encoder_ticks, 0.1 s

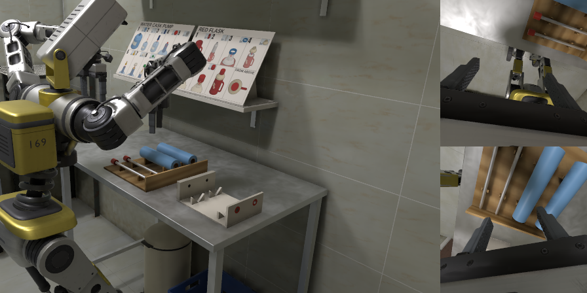R joints 126 12 -113 96 -54 75 -52, 397 -7 188, -1 -1 -100, 84 54 -1, 75. L joints -17 129 53 126 -43 89 -120, 276 202 281, 0 0 -100, 0 -100 0, 110. Torso joints 379. Base. Camera -499 -1061 573, 73 61 -31, 65 -76 6
3487,2186,757,3137,1429,2904,1461,75,1859,3514,2648,3485,1561,3061,680,110,379,0,0,2048

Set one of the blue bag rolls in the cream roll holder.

3440,2093,709,3045,1427,2846,1651,68,1859,3514,2648,3485,1561,3061,680,110,379,0,0,2048
